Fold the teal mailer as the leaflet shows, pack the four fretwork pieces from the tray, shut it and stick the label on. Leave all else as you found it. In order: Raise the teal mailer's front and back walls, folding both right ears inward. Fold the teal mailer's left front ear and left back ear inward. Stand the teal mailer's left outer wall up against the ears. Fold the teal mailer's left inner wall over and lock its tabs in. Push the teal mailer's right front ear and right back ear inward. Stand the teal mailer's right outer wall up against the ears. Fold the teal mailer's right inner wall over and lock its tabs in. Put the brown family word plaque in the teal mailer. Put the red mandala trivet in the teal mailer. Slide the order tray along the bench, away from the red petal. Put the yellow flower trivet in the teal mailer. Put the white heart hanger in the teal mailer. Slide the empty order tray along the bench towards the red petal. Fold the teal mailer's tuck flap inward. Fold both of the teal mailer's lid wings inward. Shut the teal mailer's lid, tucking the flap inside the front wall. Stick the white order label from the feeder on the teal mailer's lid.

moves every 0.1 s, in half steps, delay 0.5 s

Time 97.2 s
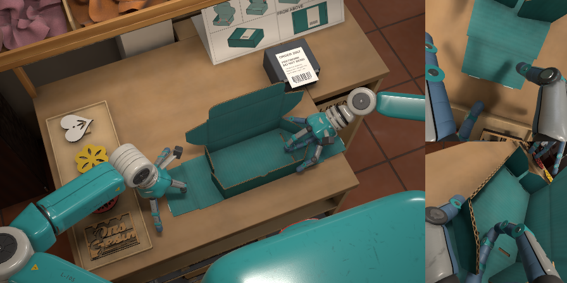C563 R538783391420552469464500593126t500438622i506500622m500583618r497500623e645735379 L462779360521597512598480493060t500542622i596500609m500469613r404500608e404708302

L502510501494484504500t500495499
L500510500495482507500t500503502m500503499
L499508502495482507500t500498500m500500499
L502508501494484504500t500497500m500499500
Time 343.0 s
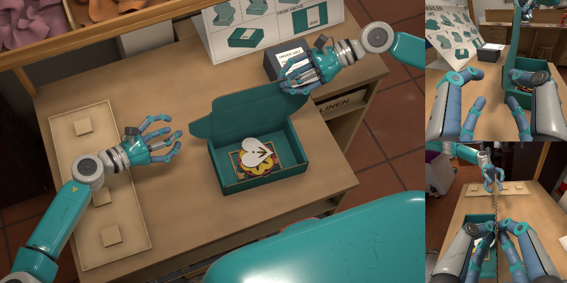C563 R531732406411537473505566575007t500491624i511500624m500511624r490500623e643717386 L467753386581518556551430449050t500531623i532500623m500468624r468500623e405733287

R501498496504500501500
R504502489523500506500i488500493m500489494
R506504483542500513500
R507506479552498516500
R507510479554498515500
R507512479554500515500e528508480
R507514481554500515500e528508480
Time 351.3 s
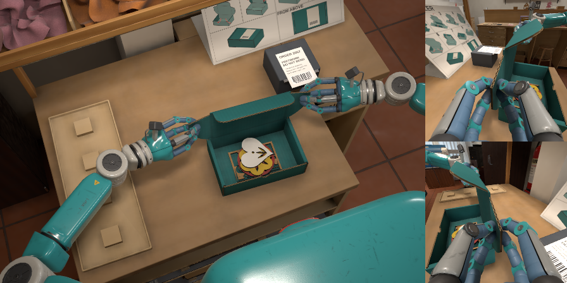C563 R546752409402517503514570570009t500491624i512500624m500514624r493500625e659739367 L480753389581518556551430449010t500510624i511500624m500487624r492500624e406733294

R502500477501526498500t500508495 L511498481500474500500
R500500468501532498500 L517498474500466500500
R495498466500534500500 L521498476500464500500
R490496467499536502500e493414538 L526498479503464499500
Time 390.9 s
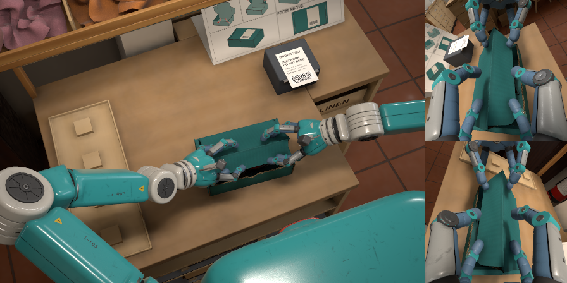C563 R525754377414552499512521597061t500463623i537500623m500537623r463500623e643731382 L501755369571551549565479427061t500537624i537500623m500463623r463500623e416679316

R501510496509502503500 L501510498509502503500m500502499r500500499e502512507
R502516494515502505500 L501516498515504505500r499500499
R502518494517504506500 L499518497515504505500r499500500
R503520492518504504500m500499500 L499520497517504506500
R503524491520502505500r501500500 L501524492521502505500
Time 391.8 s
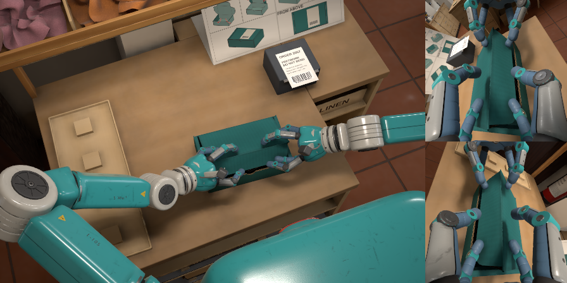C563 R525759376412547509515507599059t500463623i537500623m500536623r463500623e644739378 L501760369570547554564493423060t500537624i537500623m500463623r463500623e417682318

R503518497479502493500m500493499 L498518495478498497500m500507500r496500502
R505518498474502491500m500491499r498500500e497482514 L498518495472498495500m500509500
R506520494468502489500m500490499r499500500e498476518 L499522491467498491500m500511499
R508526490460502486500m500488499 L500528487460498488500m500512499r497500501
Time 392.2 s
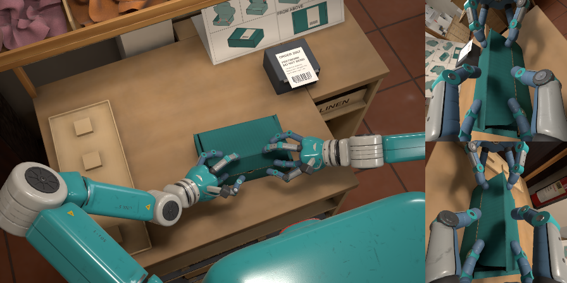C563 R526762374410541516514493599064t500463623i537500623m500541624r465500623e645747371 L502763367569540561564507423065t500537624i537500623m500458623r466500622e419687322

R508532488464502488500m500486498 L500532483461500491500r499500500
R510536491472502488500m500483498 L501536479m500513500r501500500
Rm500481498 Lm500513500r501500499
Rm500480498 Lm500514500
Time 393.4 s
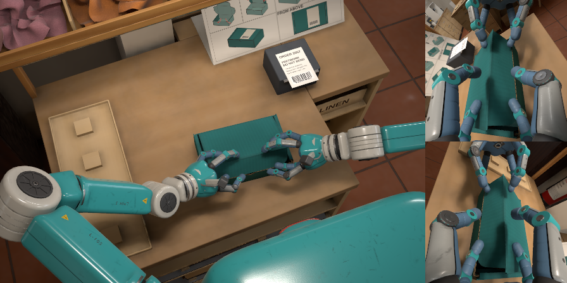C563 R525760373412546507513509599067t500463623i537500623m500544623r464500623e645741377 L501762367571546553564492423064t500537624i537500623m500460623r463500623e417684319

R501516504487504495500 L499518502486500497500m500517498
R500510500492502497500m500477494 L500512500492500499500
R501506498501502498500 L501508498500502500500
R502508494508500501500 L503510497508502503500
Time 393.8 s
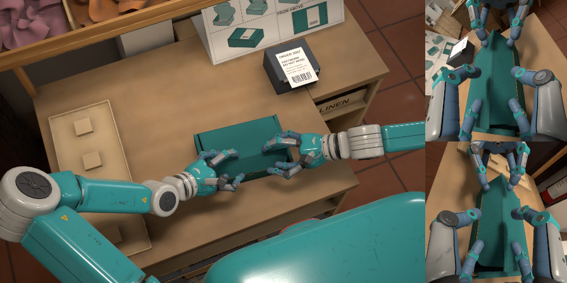C563 R526760375412547508514509599062t500463623i537500623m500539624r464500623e645740377 L501762368571547553563491423062t500537624i537500623m500462623r463500623e416684319

R503510492516500503500m500481494 L504512495515500505500m500513497
R503514492520500505500 L504514495519500507500
R501516496520500505500m500484494 L503516497521502505500r498500501
R501518498520500505500m500485494r497500501 L503516499520502505500m500512496
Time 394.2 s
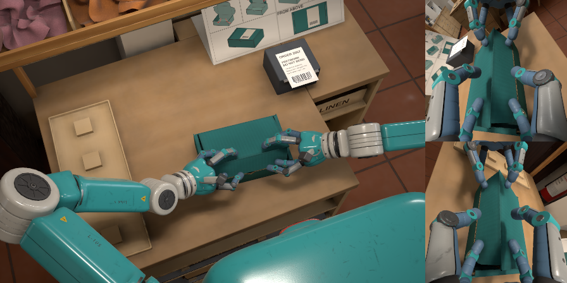C563 R526760376412547510516508598057t500463623i537500623m500534624r464500623e644741376 L500761368570547553563492423059t500537624i537500623m500465624r463500623e416684318

R498508499518500504500m500496498r499500501 L502506501518500504500m500503498r498500501
R501502498509500503500m500502500 L503502499509500503500m500498500r499500501
R501500498m500506502 L501500498m500490502
R500500500500500500500m500510503 Lm500489502r501500499
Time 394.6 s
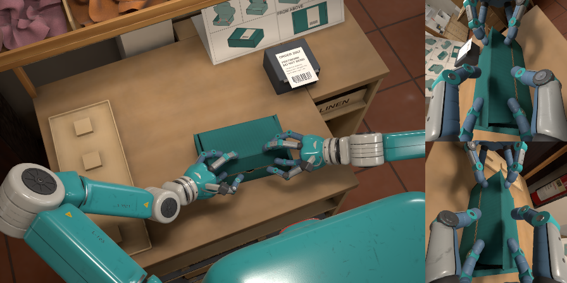C563 R526762375411542517516493599046t500463623i537500623m500523620r463500623e646747372 L501764368569542560563507423051t500537624i537500623m500473622r464500623e418687321

Rm500512503 Lm500491501r501500499
Rm500511503 Lm500495501
Rm500508502
R501498498496500499500m500505501r500500499 L500498500498500499500
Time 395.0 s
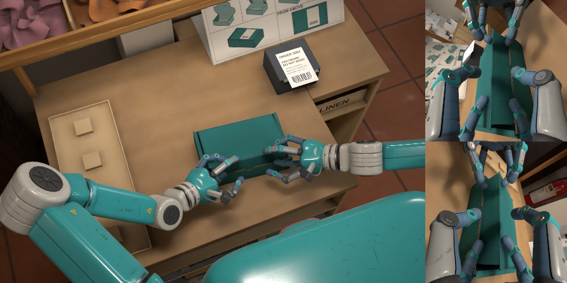C563 R526763375410538521516485598045t500463623i537500623m500521619r463500624e646750369 L501765368568538563563515423051t500537624i537500623m500473621r462500624e419689323

R501498498489500496500 L501498498489500496500m500499500
R501496498480500495500 L501496498481500493500
R501496496477502494500e495476520 L501496498477500494500
R501496496477502494500 L501496498477502494500
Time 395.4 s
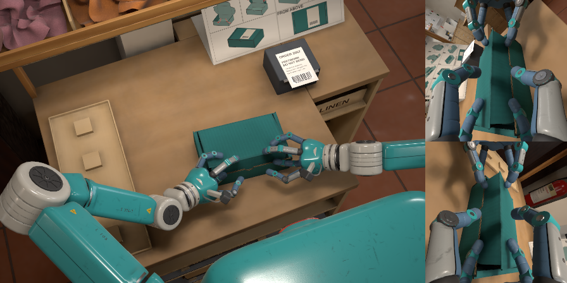C563 R526763375410538520516486598057t500463623i537500623m500534623r463500624e646750369 L501765368568538563563514423059t500537624i537500623m500464623r463500623e419689323

R501500498479500495500 L501500498479502495500
R500502500480500495500 L500504500479500495500
R500502500480500495500 L500502500479500495500
R500504500479500495500 L500504500479500495500
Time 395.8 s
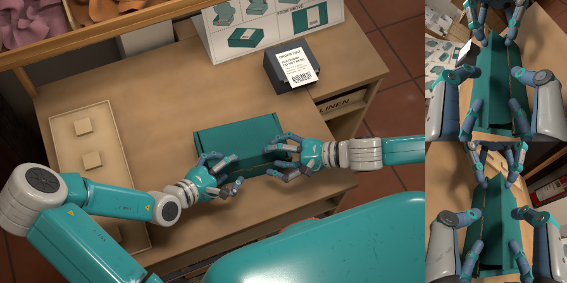C563 R526763375411543516516498599060t500463623i537500623m500537623r463500623e645747372 L501765368569543558563503422060t500537624i537500623m500463623r463500623e418687321

R500508500477500494500 L500510500477500494500
R500512500473500493500 L500514500475500493500
R499512502469500491500 L502512501469500491500
R499510502469500491500 L499512502467500491500
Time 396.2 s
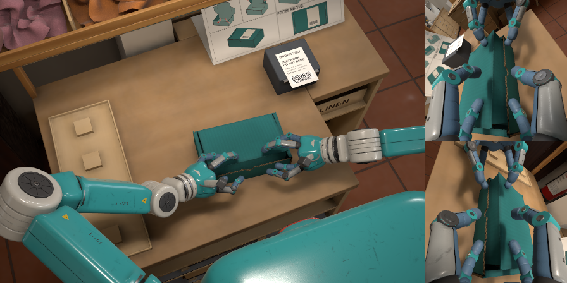C563 R526764375413549509517512598060t500463623i537500623m500537623r463500623e644743375 L501765368572549550562487423060t500537624i537500623m500463623r463500623e416687319

R499510502477500494500e493478514 L497512501477500494500
R500508500486500497500 L498510499486500497500
R502506501 L501506498492500497500e498526495
R503502499498500499500 Lm500498501e499514497
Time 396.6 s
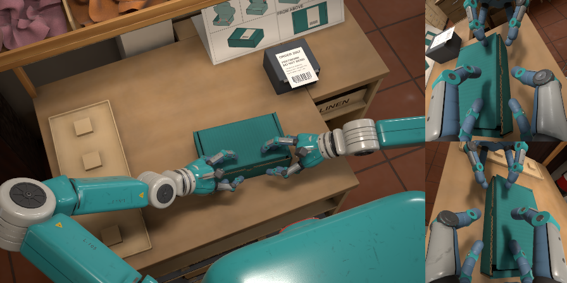C563 R526767375416554498518531593060t500463623i537500623m500537623r463500623e643738379 L501768368574554539561469427060t500537624i537500623m500464623r463500623e412695316

Le500506500
L503502497m500497501
hold
R503488499t500506500i494500500m500495500r505500500 L501490496t500493499i495500500m500504500r506500500
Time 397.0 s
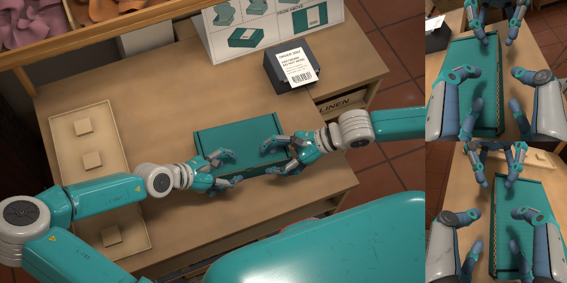C563 R526768375417556491519542589059t500463623i537500623m500536623r463500623e642735380 L500770368576556533560458432059t500537624i537500623m500465622r463500623e409704312

R513448500t500512500i488500500m500488500r511500500 L492450493t500487499i489500500m500511500r512500500
R528418505t500512500i488500500r511500500 L478418503497500501500t500487499i489500500m500512500r512500500
R556428511t500505500i495500500m500495500r510500500 L463434527489498509500t500498500i498500500m500502500r502500500
R579452517t500504500i495500500m500496500r504500500 L452462553480498514500t500491497i486500495m500513495r514500495
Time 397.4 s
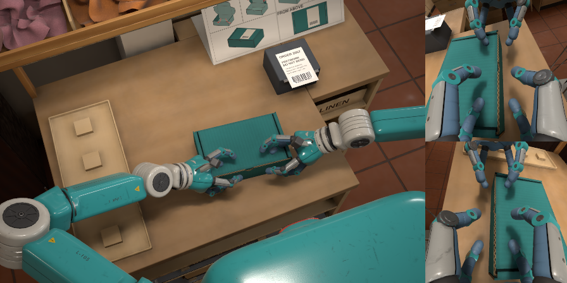C563 R526769375417556491519542589059t500463623i537500623m500536623r463500623e642735381 L500770368576556533560458432058t500537624i537500623m500465623r463500623e409704312

R590464523t500501500i499500500m500499500r501500500 L447472566477498517500t500498500i496500500m500503500r504500500
R579470528504500499500t500506498i491500497m500491497r507500498 L443474567477498517500t500493498i490500497m500511497r511500497
R550484539523506495500t500501500i499500500m500499500r501500500 L444472565477498517500t500503502i504500502m500496502r496500502
R525500551539510490500t500505499i493500498m500493498r507500498 L451478555480498516500t500498500i497500500m500503500r503500500
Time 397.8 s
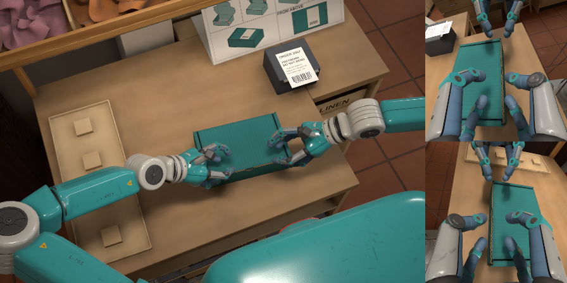C563 R532756377418556491519542589037t500475623i526500623m500526623r474500623e649725381 L495758370574560530562457434037t500525623i527500623m500474623r474500623e408697309

R516506558544512488500t500498501i502500501m500502501r499500501 L472486531t500503501i503500502m500496502r496500502
R515506560544514490500t500498501i502500501m500502501 L493494508497500503500
R516506556546514490500 Lt500502501m500497501
R516506556546514490500
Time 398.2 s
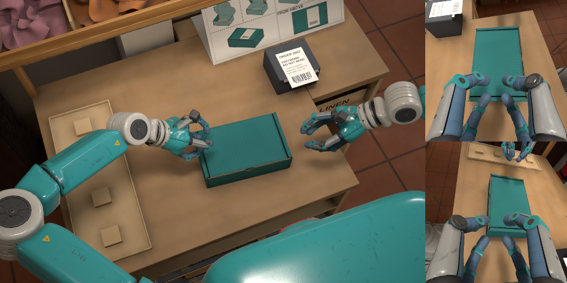C563 R549751385419559501523531592029t500479622i521500622m500521622r478500622e663713372 L482753387564574518569454444027t500521622i521500622m500480622r480500622e412693315

R516506558546514490500
R516508558546514489500
R516506558546514489500
R516506558546512489500e491540497
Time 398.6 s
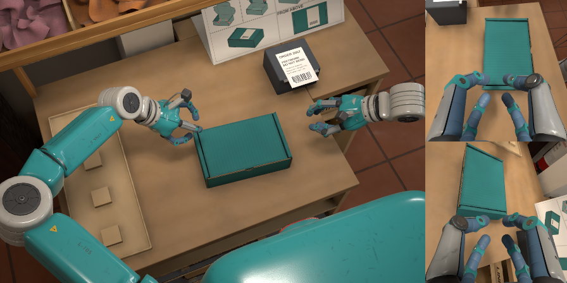C563 R552753397424560525532501595031t500477623i522500623m500522623r478500623e664714372 L479752389562577516570454445031t500523623i522500623m500478623r478500623e414692318

R516508558546512489500e491542495 L501498498
R512508551541512491500e489544494
R508504526523508495500e493528495
R504498506e499510497
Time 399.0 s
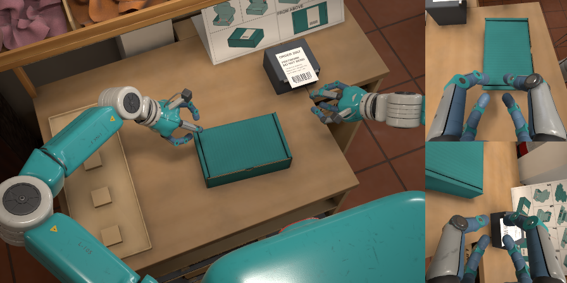C563 R555754411433553552540467585032t500477623i522500623m500522623r478500623e663722371 L479752389562577516570454445032t500523623i522500623m500478623r478500623e414692318

hold
hold
hold
R490522503511504504500t500502500i499500500m500499500r501500500
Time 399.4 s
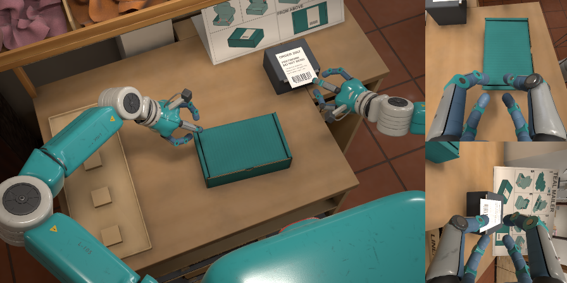C563 R558756422441540570544443569032t500477623i522500623m500522623r478500623e661729370 L479752389562577516570454445032t500523623i522500623m500478623r478500623e414692318

R481546506522510510500t500503499i496500499m500496499r504500499
R478556507526512511500t500507498i491500497m500491497r509500497
R480552508526512511500t500502499i498500499m500498499r502500499
R486536510521506507500t500499501i502500501m500502501r498500501e470564471
R490518516513502505500t500497501
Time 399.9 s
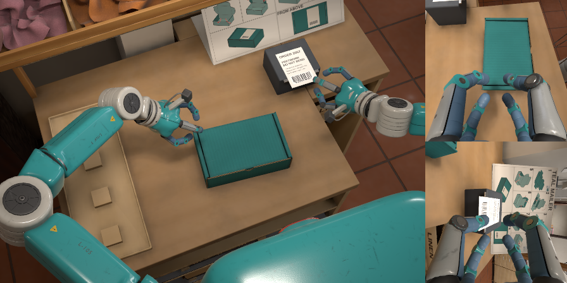C563 R558756422441539571544442568032t500477623i522500623m500522623r478500623e660733369 L479752389562577516570454445032t500523623i522500623m500478623r478500623e414692318

R491510520509500503500
R493510519508500503500
R495504515
R495500513502500501500
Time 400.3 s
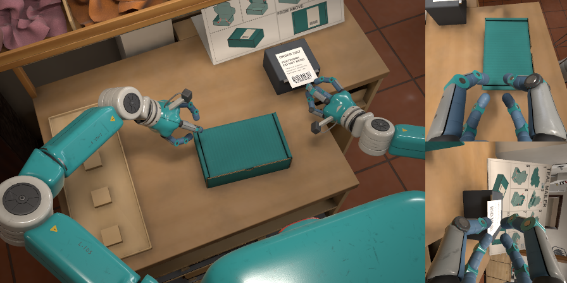C563 R553768425445521581554435554022t500482622i517500621m500517621r483500621e652754361 L479752389562577516570454445032t500523623i522500623m500478623r478500623e414692318

R495500515
R495500513
hold
R500496500
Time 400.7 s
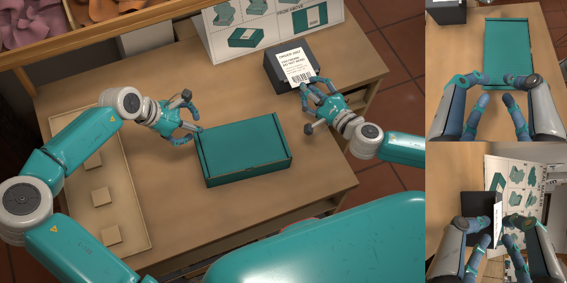C563 R552771429445514582555433549028t500479623i520500623m500520623r480500623e649757360 L479752389562577516570454445032t500523623i522500623m500478623r478500623e414692318

hold
R500498500
hold
hold
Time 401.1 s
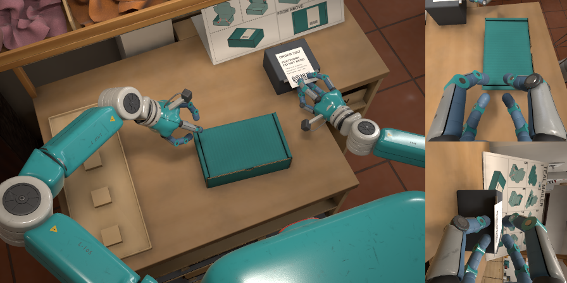C563 R551771432445514582556432548028t500479623i520500623m500520623r480500623e648758361 L479752389562577516570454445032t500523623i522500623m500478623r478500623e414692318

R500500500
R501502503
R501502503500502500500
hold
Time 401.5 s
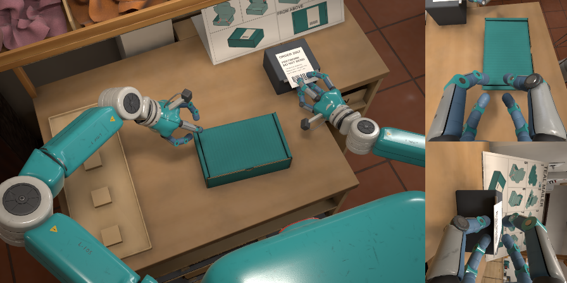C563 R551771432445514582556432549028t500479623i520500623m500520623r480500623e647758361 L479752389562577516570454445032t500523623i522500623m500478623r478500623e414692318

hold
R501496498
hold
hold
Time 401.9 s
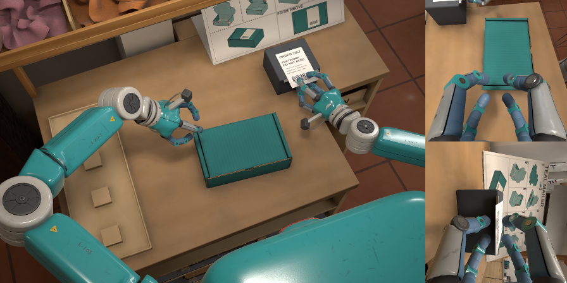C563 R551772433445514582556433548028t500479623i520500623m500520623r480500623e647758361 L479752389562577516570454445032t500523623i522500623m500478623r478500623e414692318

hold
R501496498
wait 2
Rt500504500i496500500m500496500r504500500
Rt500505500
Rt500505500i495500500m500495500r505500500
Rt500505500i495500500m500495500r505500500
Rt500505500i495500500m500495500r505500500
Rt500505500i495500500m500495500r505500500
Rt500505500i495500500m500495500r505500500
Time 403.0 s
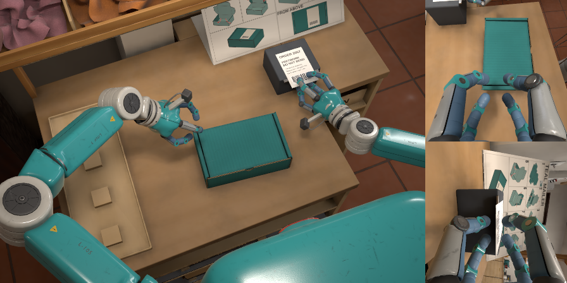C563 R551772433445514583556432548022t500482623i518500623m500518623r482500623e647758361 L479752389562577516570454445032t500523623i522500623m500478623r478500623e414692318

Rt500505500i495500500m500495500r505500500
Rt500505500i495500500m500495500r505500500
Rt500505500i494500500m500499500r505500500
Rt500505499i499500499m500500499r506500499
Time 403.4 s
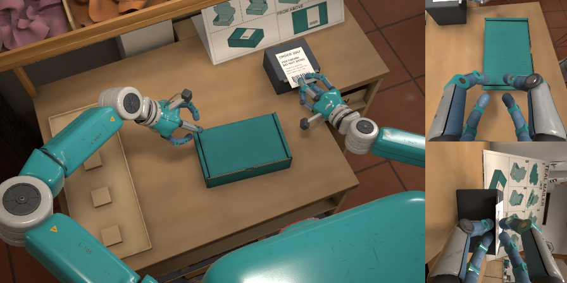C563 R551772433445514583556432548012t500488623i514500623m500514623r486500623e647758361 L479752389562577516570454445032t500523623i522500623m500478623r478500623e414692318

Rt500504498i495500497m500493497r505500498
Rt500508495i488500493m500486493r510500493
Rt500511493i484500491m500483491r515500490
R501496498t500509494i487500493m500487493r512500492
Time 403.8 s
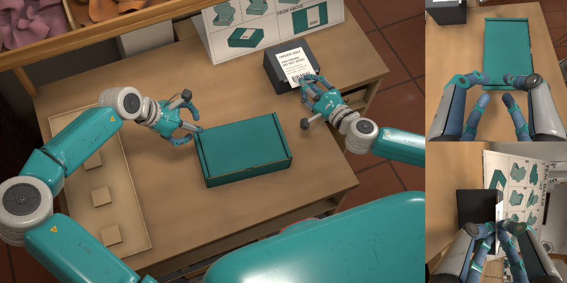C563 R551772433445514583556432548004t500492624i510500624m500510624r491500624e647758361 L479752389562577516570454445032t500523623i522500623m500478623r478500623e414692318

R502490494
R503484491t500510494i486500492m500486492r513500492
R507478481498500499500t500511493i485500490m500485491r515500490
R510474472496500499500t500512492i484500489m500484490r516500489e520478505
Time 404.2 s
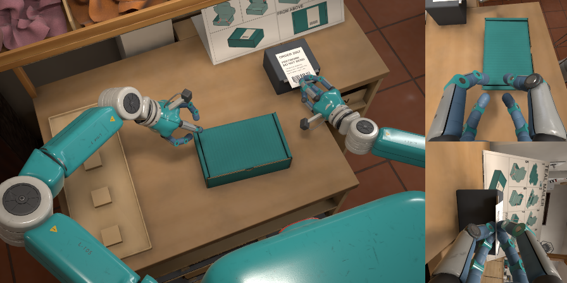C563 R551772433445514583556432548001t500493624i508500623m500508623r493500623e647758361 L479752389562577516570454445032t500523623i522500623m500478623r478500623e414692318

R511472474496500499500t500508495i488500493m500489494r511500493
R509472475496500499500i489500494
R511466468492500497500
R515458457489500496500
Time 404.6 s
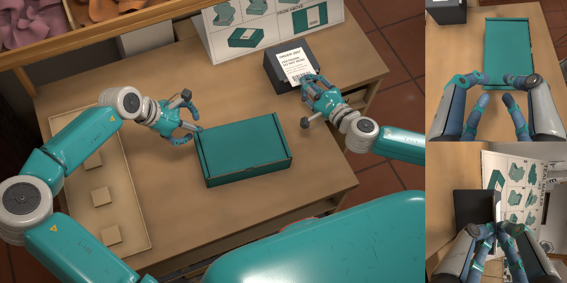C563 R551769430446515583556433549000t500494623i507500623m500507623r493500623e648757362 L479752389562577516570454445032t500523623i522500623m500478623r478500623e414692318

R517456451487500495500e528458512
R516460455489500496500
R510474472492500497500
hold
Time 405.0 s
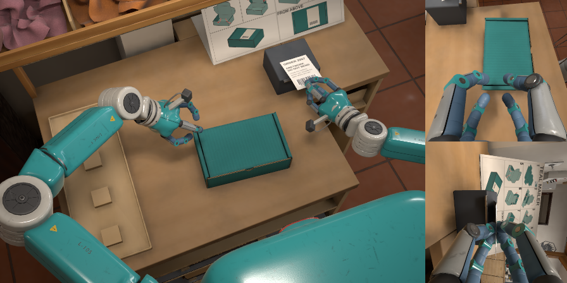C563 R553763425446519582555434551000t500494623i507500623m500507623r493500623e653752363 L479752389562577516570454445032t500523623i522500623m500478623r478500623e414692318

hold
hold
hold
B499500500
